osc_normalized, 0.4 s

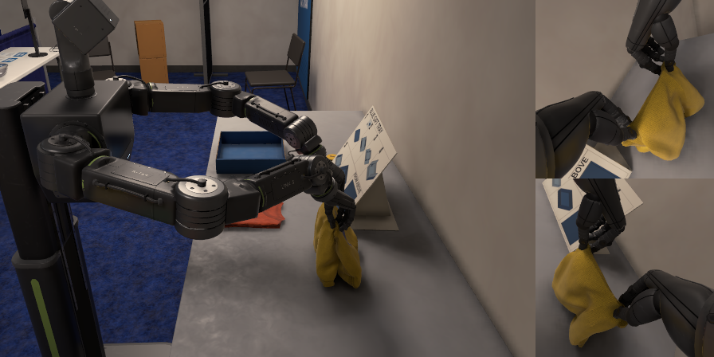R 658 -100 173, 1 -1 -100, 91 41 0, 1, tips 14 31 105, 18 44 106, 8 45 106, -11 38 102, -23 40 92. L 661 23 173, 0 0 -100, -90 43 0, 0, tips 15 -32 105, 19 -45 106, 7 -44 106, -10 -38 102, -23 -40 92. Base. Camera 441 -1067 808, 4 89 -46, 100 -4 1

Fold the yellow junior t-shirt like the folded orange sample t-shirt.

[-0.232, 0.005, -0.009, 0.000, 0.000, 0.000, 1.00, 0.000, 0.000, 0.000, 0.000, 0.000, 0.000, 0.000, 0.000, 0.000, 0.000, 0.000, 0.000, 0.000, 0.000, 0.000, -0.234, -0.001, -0.008, 0.000, 0.000, 0.000, 1.00, 0.000, 0.000, 0.000, 0.000, 0.000, 0.000, 0.000, 0.000, 0.000, 0.000, 0.000, 0.000, 0.000, 0.000, 0.000, 0.000, 0.000, 0.000]
